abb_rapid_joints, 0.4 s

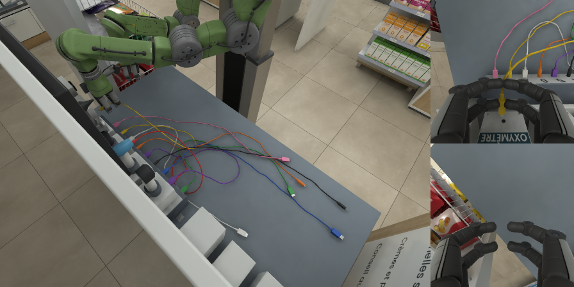R joints 9 -21 21 114 117 152 48, 350 -243 71, 0 0 -100, 50 86 0, 15, tips 19 -16 130, 18 16 130, -18 16 131, -18 -16 131. L joints -29 17 51 38 130 135 71, 537 -60 164, 0 0 -100, -3 100 0, 0, tips 18 8 130, 18 -5 130, -18 -10 129, -18 10 129. Torso joints 830. Base. Camera 632 613 821, -35 -38 -85, -74 68 1
T_ROB_R: MoveAbsJ [9.2,-20.6,21.1,113.8,116.7,151.6,47.9], vmax, fine, tool0;
T_ROB_R: g_MoveTo 15.4;
T_ROB_R: Set_thumb [18.6,-15.9,130.4];
T_ROB_R: Set_index [18.4,15.5,130.3];
T_ROB_R: Set_middle [-18.4,15.8,130.8];
T_ROB_R: Set_ring [-18.4,-15.5,130.8];
T_ROB_L: MoveAbsJ [-29.5,17.1,51.0,38.1,129.8,134.7,71.3], vmax, fine, tool0;
T_ROB_L: g_MoveTo 0.0;
T_ROB_L: Set_thumb [17.8,7.7,130.4];
T_ROB_L: Set_index [18.4,-5.3,129.9];
T_ROB_L: Set_middle [-18.4,-10.1,128.9];
T_ROB_L: Set_ring [-18.4,10.4,128.8];
Set_torso [829.9];
Set_base [0.0,0.0,0.0];

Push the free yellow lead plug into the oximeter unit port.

T_ROB_R: g_MoveTo 15.3;
T_ROB_R: Set_thumb [18.6,-15.8,130.4];
T_ROB_R: Set_index [18.4,15.4,130.4];
T_ROB_R: Set_middle [-18.4,16.0,131.0];
T_ROB_R: Set_ring [-18.4,-16.1,130.7];
T_ROB_L: MoveAbsJ [-29.2,18.2,50.0,37.7,130.0,134.5,72.2], vmax, fine, tool0;
T_ROB_L: Set_thumb [18.2,-10.9,115.5];
T_ROB_L: Set_index [18.4,22.7,106.0];
T_ROB_L: Set_middle [-18.4,16.0,108.7];
T_ROB_L: Set_ring [-18.4,-15.7,108.5];
Set_base [0.0,-0.2,0.0];
